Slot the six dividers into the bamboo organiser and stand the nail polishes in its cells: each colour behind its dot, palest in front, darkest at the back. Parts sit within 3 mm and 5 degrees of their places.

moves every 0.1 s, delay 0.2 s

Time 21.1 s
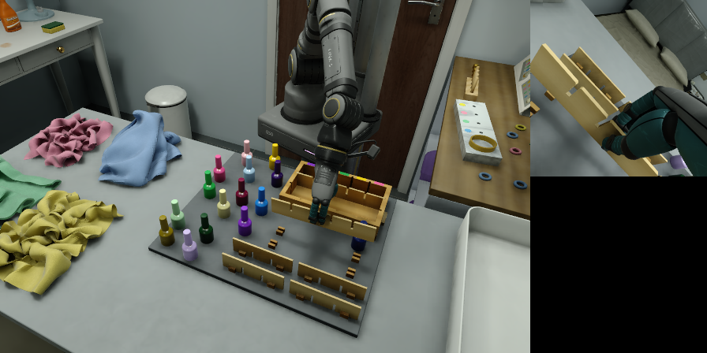C539 R532635390500600499459499409001t513534605i518547605m503547605e536552485

R523500557491501504500
R523515555491500504500
R520524548492500504500
R514529533493500503500
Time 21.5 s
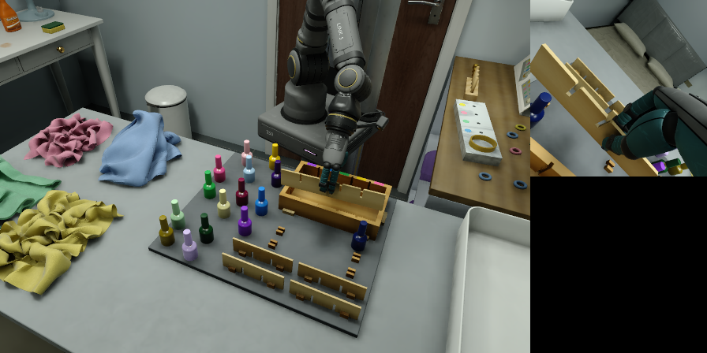C539 R538627405495599489459488410001t513534605i518547605m503547605e536546502

R508527518495500502500
R503519507
hold
hold
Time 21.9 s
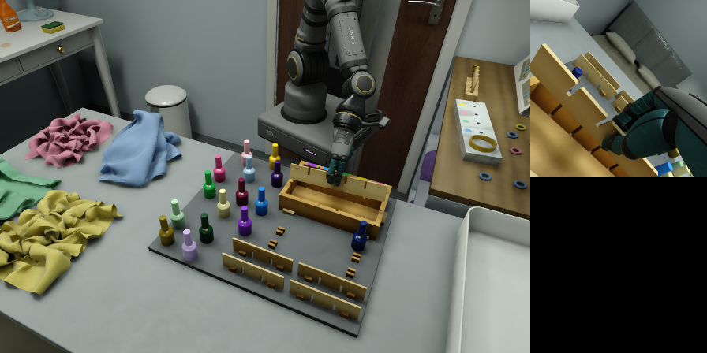C539 R543636418491598480459478411001t513534605i518547605m503547605e536544507

hold
hold
R498503500504500503500
R499506501506500505500
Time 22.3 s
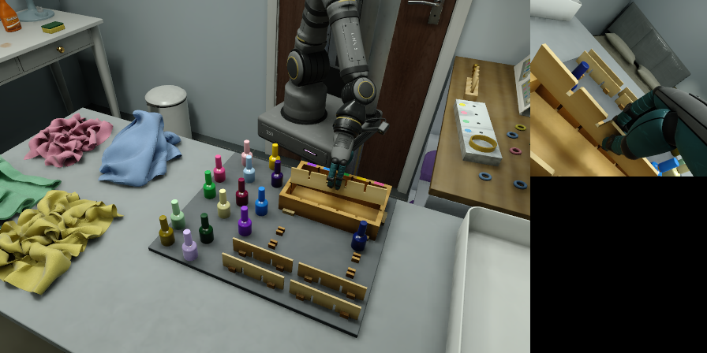C539 R544638418491597479459477411001t513534605i518547605m503547605e537545506

R499506501506500505500
hold
hold
hold
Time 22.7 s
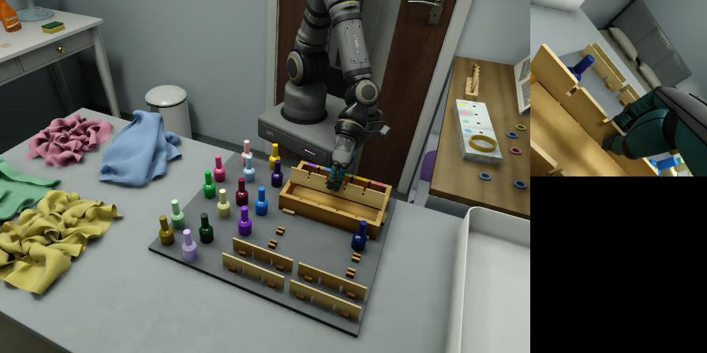C539 R543640419486598485461481410001t513534605i518547605m503547605e538545504

R499500500
R499501499500499500500m500497499
R499502500
R499503500
R500503501
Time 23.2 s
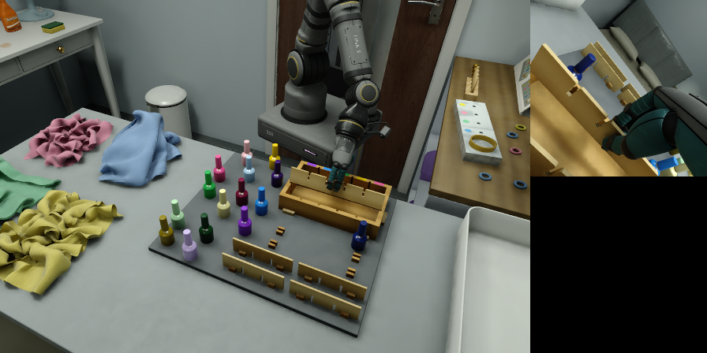C539 R543641419486598485461481410000t513534605i518547605m503547605e538545504

R500502501
R500501501
R499501501502500499500
R497501500506500497500
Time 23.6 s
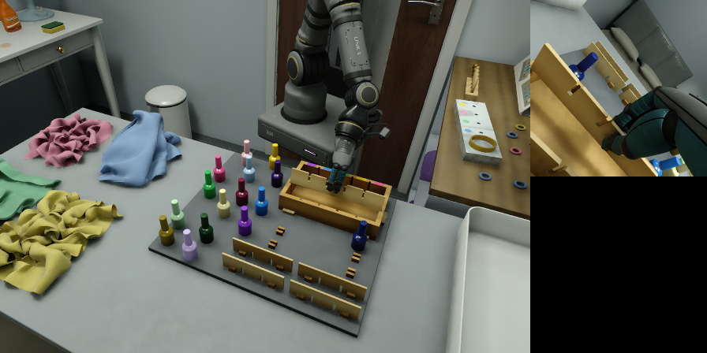C539 R544642419486598485461481410000t513534605i518547605m503547605e538546503

R495501498510500495500
R494501496512500494500
R495501494511500495500
R499502495507500496500
